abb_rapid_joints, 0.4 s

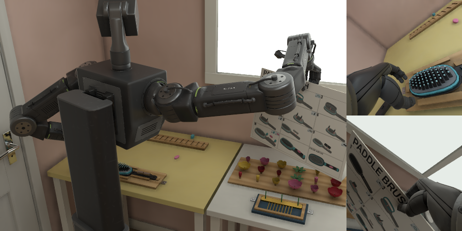R joints 120 70 -105 92 87 -68 23, 558 -402 1283, 0 0 -100, 100 0 0, 0, tips 12 30 105, 16 42 105, 4 41 103, -11 38 102, -23 41 92. L joints -63 31 2 133 -24 -56 82, 182 337 876, 1 0 -100, -76 -65 -1, 43, tips 13 -11 104, 20 -67 105, 5 -67 106, -8 -34 55, -18 -33 50. Torso joints 870. Base. Camera -708 -958 1758, 66 64 -40, 68 -73 -4
T_ROB_R: MoveAbsJ [120.5,70.4,-105.5,92.0,86.6,-68.3,22.5], vmax, fine, tool0;
T_ROB_R: g_MoveTo 0.0;
T_ROB_R: Set_thumb [12.1,30.2,104.6];
T_ROB_R: Set_index [16.1,41.9,105.3];
T_ROB_R: Set_middle [3.7,41.2,102.5];
T_ROB_R: Set_ring [-10.9,37.8,101.9];
T_ROB_R: Set_little [-23.4,41.3,91.6];
T_ROB_L: MoveAbsJ [-62.5,31.3,1.7,133.4,-23.9,-55.8,81.9], vmax, fine, tool0;
T_ROB_L: g_MoveTo 43.3;
T_ROB_L: Set_thumb [12.7,-11.4,104.2];
T_ROB_L: Set_index [19.5,-67.2,105.4];
T_ROB_L: Set_middle [5.0,-67.4,105.6];
T_ROB_L: Set_ring [-7.9,-33.6,55.1];
T_ROB_L: Set_little [-17.9,-32.5,49.7];
Set_torso [870.4];
Set_base [0.0,0.0,0.0];

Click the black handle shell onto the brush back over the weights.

T_ROB_R: MoveAbsJ [120.6,70.3,-105.4,92.1,86.5,-68.4,22.6], vmax, fine, tool0;
T_ROB_R: Set_thumb [12.0,45.3,98.5];
T_ROB_R: Set_index [16.3,32.2,101.7];
T_ROB_R: Set_middle [3.8,39.8,101.8];
T_ROB_R: Set_ring [-10.3,35.4,100.9];
T_ROB_R: Set_little [-23.3,41.2,91.5];
T_ROB_L: MoveAbsJ [-67.5,17.7,23.9,127.1,-6.5,-44.5,68.8], vmax, fine, tool0;
T_ROB_L: g_MoveTo 43.6;
T_ROB_L: Set_thumb [12.8,-11.2,104.2];
T_ROB_L: Set_index [19.5,-67.4,105.4];
T_ROB_L: Set_ring [-7.9,-33.6,55.2];
T_ROB_L: Set_little [-17.7,-32.5,49.8];
Set_base [0.1,0.2,0.0];
